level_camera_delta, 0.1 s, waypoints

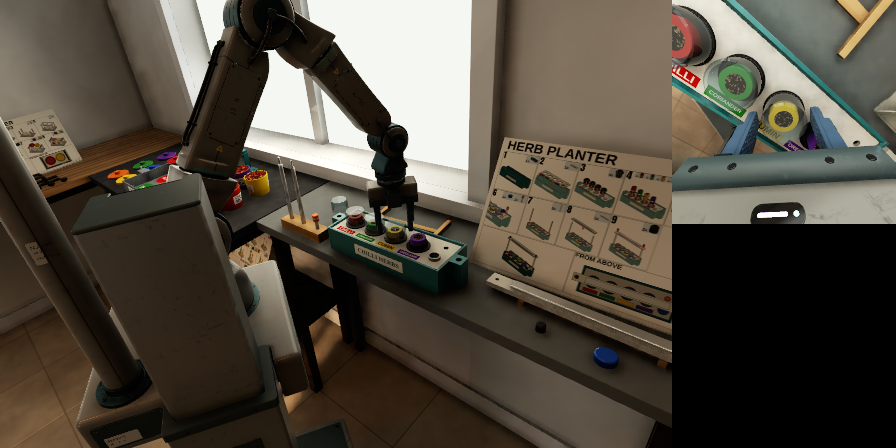R 69 526 862, 0 100 0, 100 0 0, 62. Base. Camera 624, -7 50 86, 99 14 0

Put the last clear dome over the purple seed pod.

R499487501500500500500 B500500500
